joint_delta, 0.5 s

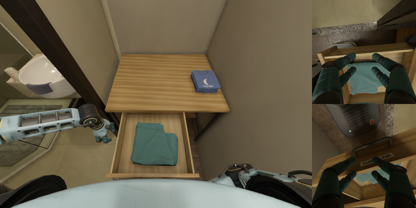R joints 14 20 -110 116 -13 -100 36, 108 -15 146, 35 -1 -94, 31 94 11, 37, tips 18 -26 131, 19 26 131, -19 26 131, -19 -27 131. L joints 71 71 -107 123 -116 65 54, 339 266 222, 0 0 -100, 99 -10 0, 36, tips 18 26 131, 19 -26 131, -19 -27 131, -19 27 131. Torso joints 781. Base. Head 0 55. Camera 124 2 827, 57 0 -82, 0 -100 0

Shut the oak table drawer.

R530463436412496541426501t500500500i500500500m500500500r500500500 L500500500500500500500499t500500500i500500500m500500500r500500499 B500500500
